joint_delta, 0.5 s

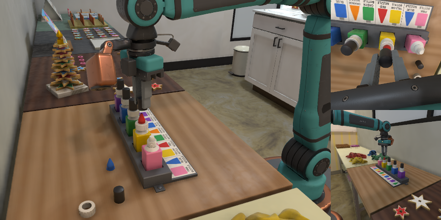R joints -16 6 91 0 84 -16, 692 184 163, -1 0 -100, -54 84 0, 23. Base. Camera 717 821 454, -11 -89 -44, -99 12 2

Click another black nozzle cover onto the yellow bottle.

R499503500504495458489
